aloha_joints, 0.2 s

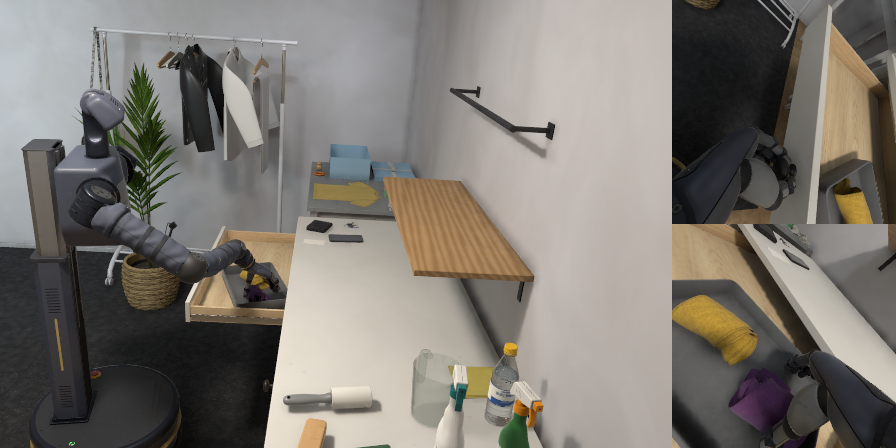R joints 58 16 -87 80 30 -55 54, 571 12 46, 0 0 -100, 91 41 0, 96, tips 15 -10 124, 21 104 125, 4 103 125, -13 104 122, -28 103 103. L joints -42 13 1 120 -13 -32 152, 357 272 30, 89 -36 -29, -7 -72 69, 17, tips 15 -32 123, 21 -62 124, 3 -64 124, -13 -62 122, -27 -63 110. Torso joints 650. Base. Camera 442 -1902 1042, 19 92 -35, 98 -18 6
[-0.727, 0.233, 0.019, 2.099, -0.226, -0.554, 2.659, 0.17, 0.015, -0.032, 0.123, 0.021, -0.062, 0.124, 0.003, -0.064, 0.124, -0.013, -0.062, 0.122, -0.027, -0.063, 0.110, 1.017, 0.275, -1.521, 1.404, 0.527, -0.968, 0.949, 1.00, 0.015, -0.010, 0.124, 0.021, 0.104, 0.125, 0.004, 0.103, 0.125, -0.013, 0.104, 0.122, -0.028, 0.103, 0.103, 0.650, 0.000, 0.000, 0.000]

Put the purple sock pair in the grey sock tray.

[-0.730, 0.245, 0.021, 2.097, -0.217, -0.553, 2.659, 0.01, 0.018, -0.065, 0.108, 0.020, -0.050, 0.121, 0.005, -0.048, 0.114, -0.013, -0.062, 0.122, -0.027, -0.063, 0.110, 1.038, 0.282, -1.519, 1.434, 0.545, -0.995, 0.951, 1.00, 0.015, -0.010, 0.124, 0.021, 0.104, 0.125, 0.004, 0.103, 0.125, -0.013, 0.104, 0.122, -0.028, 0.103, 0.103, 0.651, 0.000, 0.000, 0.000]
